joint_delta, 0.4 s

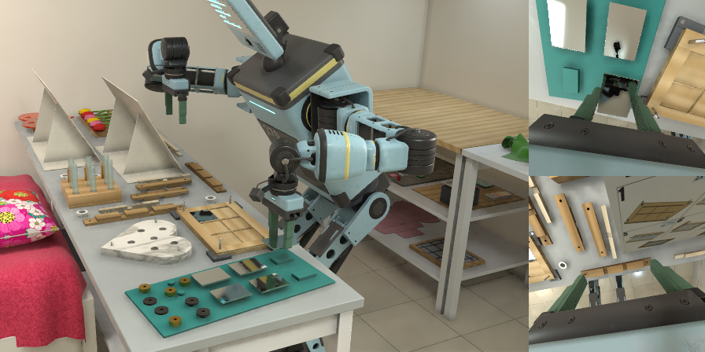R joints 122 39 -59 123 -74 115 -93, 397 -171 213, 0 0 -100, 0 -100 0, 110. L joints 118 95 -85 121 90 -89 29, 373 479 65, 0 0 -100, 5 -100 0, 55. Torso joints 303. Base. Camera 1070 1692 727, -44 -83 -34, -89 46 3

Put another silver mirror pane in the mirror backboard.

R497501499501498499500500 L510424535581523458389490 T502 B500500500
